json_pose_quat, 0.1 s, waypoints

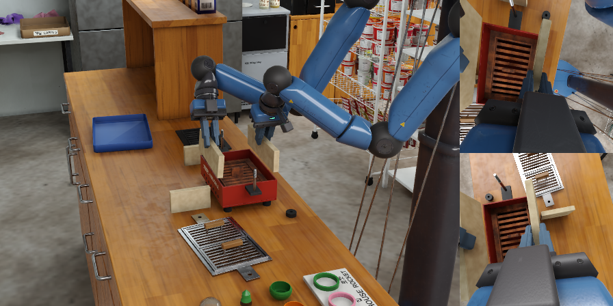R 576 -190 166, 16 58 -80, 98 -16 8, 16. L 429 -161 164, -6 -42 -91, -99 13 0, 15. Base. Camera 1221 1281 839, -39 -83 -40, -90 43 0
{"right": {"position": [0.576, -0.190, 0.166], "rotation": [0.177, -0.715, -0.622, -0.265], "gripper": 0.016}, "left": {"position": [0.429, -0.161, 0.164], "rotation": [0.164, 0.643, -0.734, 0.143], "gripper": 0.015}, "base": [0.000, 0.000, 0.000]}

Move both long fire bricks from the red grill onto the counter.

{"right": {"position": [0.595, -0.225, 0.168], "rotation": [0.174, -0.714, -0.622, -0.270], "gripper": 0.000}, "left": {"position": [0.403, -0.158, 0.162], "rotation": [0.162, 0.644, -0.734, 0.140], "gripper": 0.000}, "base": [-0.001, -0.001, -0.001]}
